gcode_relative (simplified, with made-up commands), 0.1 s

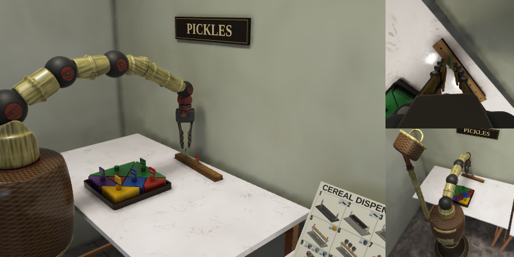R 833 -165 101, 0 1 -100, 55 -84 0, 19. Base. Camera -617 -1189 757, 79 53 -31, 56 -83 -1

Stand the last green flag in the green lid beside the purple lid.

G91 G1 X-0.3 Y0.3 Z-6.1
